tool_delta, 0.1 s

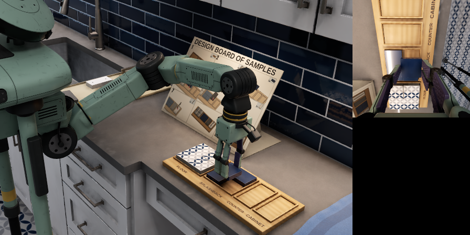R 164 685 1048, -1 100 0, -77 0 -63, 49. Base. Camera 1681, 1 46 89, 100 -3 0

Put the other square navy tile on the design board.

R512499514500501500492 B500500500
